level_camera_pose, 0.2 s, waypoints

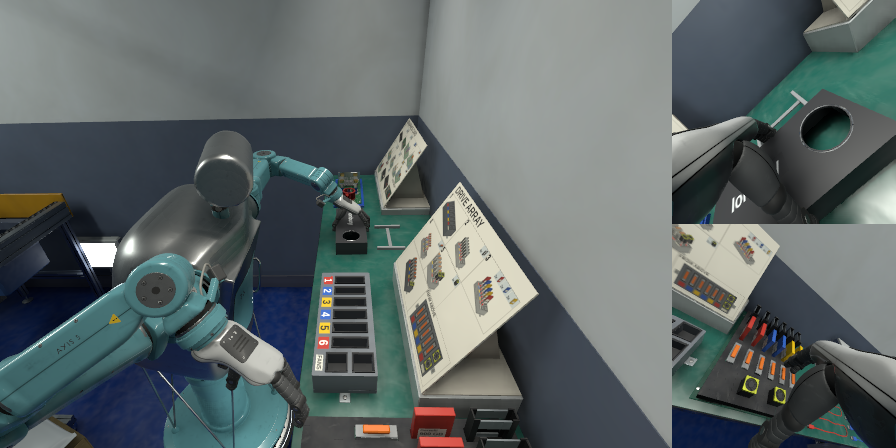R -115 460 286, 0 100 0, 93 0 -38, 96, tips 15 -12 123, 21 106 124, 4 106 125. L 38 669 1074, -1 100 -1, -100 -1 1, 96, tips 15 14 121, 21 -109 121, 4 -106 125. Base. Camera 701, -1 52 86, 100 3 0
R471615322500600500593500462096t500500500i500500500m500500500 L509667518499600499400499501096t500500500i500500500m500500500 B500500500

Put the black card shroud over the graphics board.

L510665518500600500400500501092t501474504i499519505m500516501
